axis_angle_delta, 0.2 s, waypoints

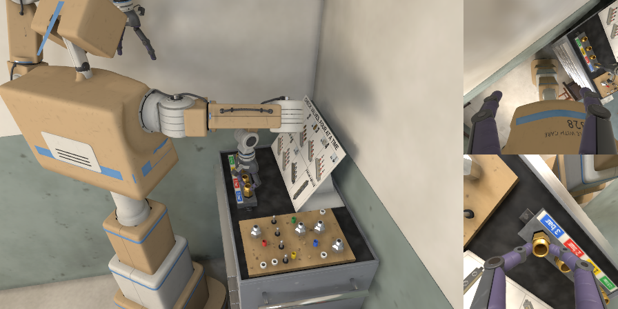R 252 -374 74, 0 0 -100, 26 97 0, 22, tips 0 -20 145, 0 19 146. L 296 60 535, 0 0 -100, 0 -100 0, 126, tips 0 75 146, 0 -74 147. Base. Camera -552 -729 941, 69 36 -63, 42 -91 -6

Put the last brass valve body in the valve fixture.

right position: -0.1 0.0 -0.7; rotation: -0.32 0.35 -0.88 0.5; gripper: 0.9; thumb: 0.0 1.3 -0.5; index: 0.0 -2.0 -0.8
left position: 0.0 -0.1 0.0; rotation: -0.71 -0.70 0.07 0.1
base: 0.0 0.0 0.1
